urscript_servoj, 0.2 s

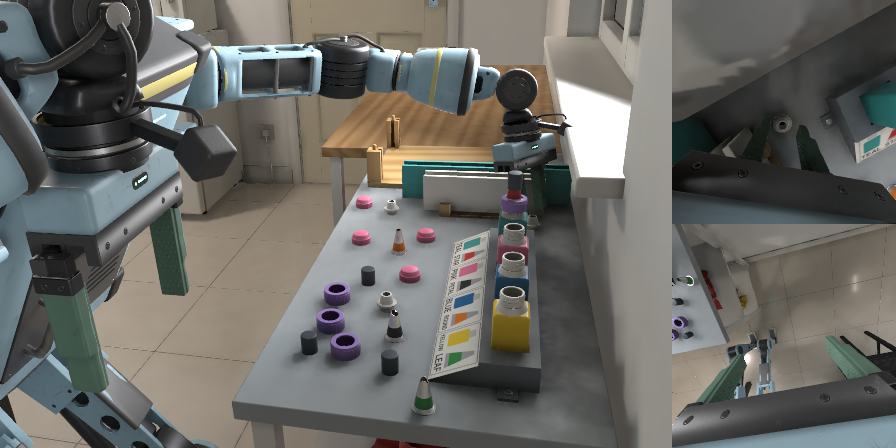R joints 134 72 -72 131 115 -110 65, 340 -314 271, 0 0 -100, 0 -100 0, 110. L joints 113 49 -92 51 101 -71 -43, 652 468 46, 18 -17 -97, -67 -74 1, 36. Torso joints 371. Base. Camera 581 -666 515, -23 88 -41, 97 23 -5
servoj([2.3355, 1.2568, -1.2555, 2.2950, 2.0127, -1.9182, 1.1310]) # right
rq_move(0) # right
servoj([1.9679, 0.8526, -1.6015, 0.8841, 1.7599, -1.2470, -0.7484]) # left
rq_move(171) # left
set_torso([0.371])
set_base([0.000, 0.000, 0.0000])

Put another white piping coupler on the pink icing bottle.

servoj([1.9626, 0.8493, -1.6013, 0.8801, 1.7584, -1.2421, -0.7486]) # left
